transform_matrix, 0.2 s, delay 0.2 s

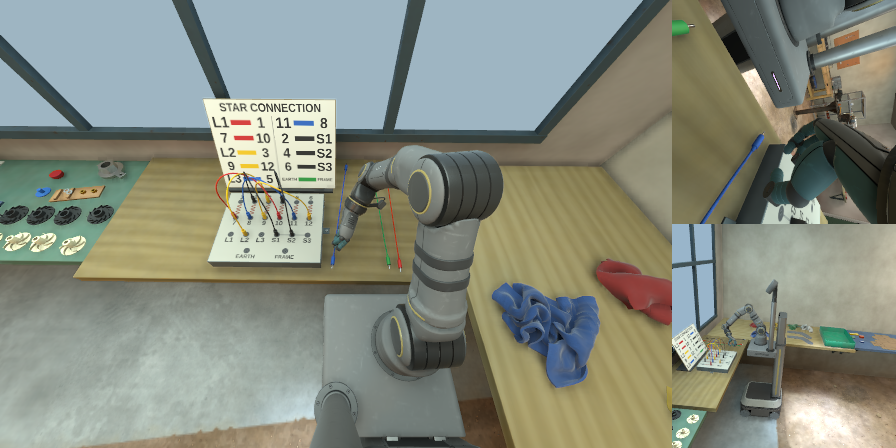R 338 157 68, 8 44 -89, -98 22 2, 14, tips 14 21 90, 14 58 91, 5 37 63. Base. Head 0 57. Camera 10 159 664, 54 0 -84, 0 -100 0
matrix: -0.205 -0.975 0.084 0.338 -0.869 0.221 0.443 0.157 -0.451 0.018 -0.892 0.068; gripper: 0.014; thumb: 0.014 0.021 0.090; index: 0.014 0.058 0.091; middle: 0.005 0.037 0.063
base: 0.000 0.000 0.000
head: -0.002 0.999

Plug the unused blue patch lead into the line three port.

matrix: -0.115 -0.992 0.053 0.337 -0.898 0.127 0.421 0.180 -0.424 0.000 -0.906 0.075
head: -0.003 0.999
